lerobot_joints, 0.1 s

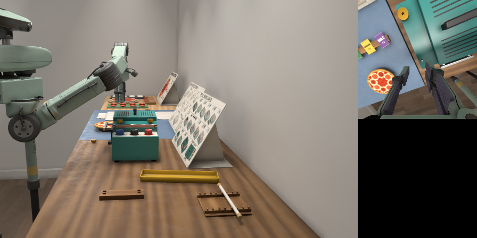R joints -33 120 -80 77 -62 105 111, 342 517 224, -1 0 -100, 9 -100 0, 38. Torso joints 617. Base. Camera 1209 -1003 473, -34 92 -20, 94 35 2
{"j1.pos": -32.6, "j2.pos": 120.0, "j3.pos": -80.1, "j4.pos": 77.2, "j5.pos": -61.5, "j6.pos": 104.8, "j7.pos": 110.9, "grip.pos": 31, "t1.pos": 617.2, "forward.pos": 0.0, "left.pos": 0.0, "turn_left.pos": 0.0}

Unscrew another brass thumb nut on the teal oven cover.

{"j1.pos": -35.3, "j2.pos": 122.0, "j3.pos": -85.8, "j4.pos": 65.3, "j5.pos": -61.8, "j6.pos": 106.1, "j7.pos": 123.5, "grip.pos": 31, "t1.pos": 617.2, "forward.pos": 0.1, "left.pos": 0.0, "turn_left.pos": 0.0}
